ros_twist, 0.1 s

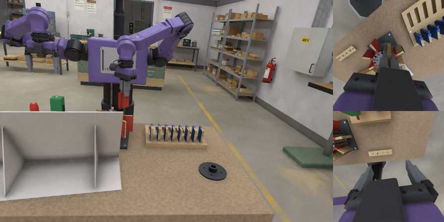R 370 -318 289, 0 0 -100, 0 -100 0, 94. L 425 37 215, 0 0 -100, 73 69 0, 11. Base. Camera 1401 19 515, -91 21 -36, 18 98 10

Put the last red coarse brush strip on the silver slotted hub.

right_twist: {linear: {x: 0.000, y: 0.000, z: 0.000}, angular: {x: 0.00, y: 0.00, z: 0.00}}
right_gripper: {position: 0.094}
left_twist: {linear: {x: 0.000, y: 0.000, z: -0.008}, angular: {x: 0.00, y: 0.00, z: 0.00}}
left_gripper: {position: 0.000}
cmd_vel: {linear: {x: 0.000, y: 0.000}, angular: {z: 0.00}}
